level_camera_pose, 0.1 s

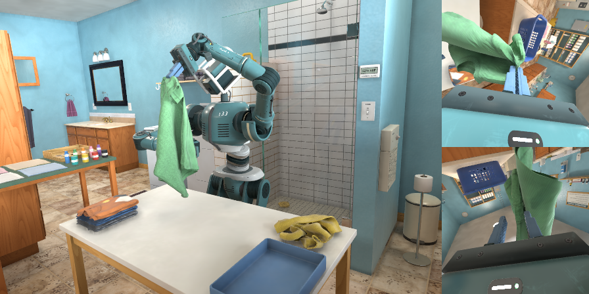R -193 277 1181, -23 -1 -97, 97 -1 -23, 38. L -176 -40 1095, -49 61 -62, -38 -79 -48, 3. Base. Camera 1382, -1 20 98, 100 5 0
R452569545477499403597499477038 L456490524451561438462421452003 B500500500

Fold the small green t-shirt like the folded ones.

R451569542477500403597499477038 L456490524451561438462421452000
